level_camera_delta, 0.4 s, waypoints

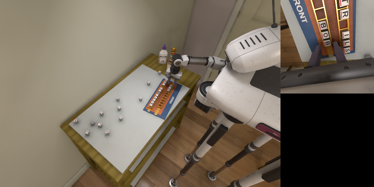R 255 885 862, 0 100 0, -88 0 48, 34. Base. Camera 967, 1 76 65, 100 -1 0

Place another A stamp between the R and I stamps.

R500488500500500500500 B500500500
